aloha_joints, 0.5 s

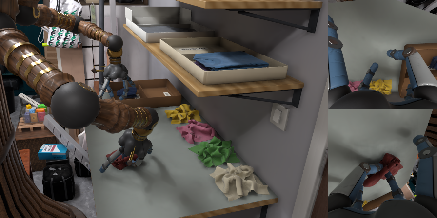R joints 61 79 -123 111 96 -53 -74, 484 -185 828, -22 43 -88, -39 78 48, 8, tips 0 -10 178, 116 0 177, 0 17 180, -116 0 177. L joints 68 77 -107 133 69 -87 22, 479 261 944, 0 0 -100, -71 71 0, 44, tips 0 31 179, 145 0 159, 0 -32 179, -146 0 157. Torso joints 401. Camera 379 -1275 1552, 21 89 -41, 98 -22 3
[1.185, 1.339, -1.863, 2.313, 1.204, -1.514, 0.385, 0.22, 0.000, 0.031, 0.179, 0.145, 0.000, 0.159, 0.000, -0.032, 0.179, -0.146, 0.000, 0.157, 1.056, 1.375, -2.143, 1.940, 1.679, -0.921, -1.283, 0.04, 0.000, -0.010, 0.178, 0.116, 0.000, 0.177, 0.000, 0.017, 0.180, -0.116, 0.000, 0.177, 0.401]

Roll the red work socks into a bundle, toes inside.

[1.185, 1.340, -1.861, 2.315, 1.205, -1.515, 0.386, 0.22, 0.000, 0.031, 0.179, 0.147, 0.000, 0.157, 0.000, -0.032, 0.179, -0.147, 0.000, 0.157, 0.891, 1.511, -2.182, 2.126, 1.320, -0.953, -0.763, 0.00, 0.000, 0.017, 0.158, 0.115, 0.000, 0.177, 0.000, -0.027, 0.146, -0.116, 0.000, 0.177, 0.400]
